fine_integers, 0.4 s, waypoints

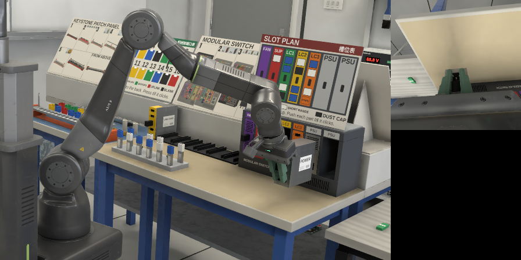R 358 -503 79, 43 -9 -90, 21 98 0, 14. Base. Camera -1108 -1046 574, 85 47 -24, 50 -86 7
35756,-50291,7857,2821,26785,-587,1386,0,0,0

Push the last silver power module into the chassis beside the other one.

37859,-55289,8056,2804,26567,-713,0,28,-14,4
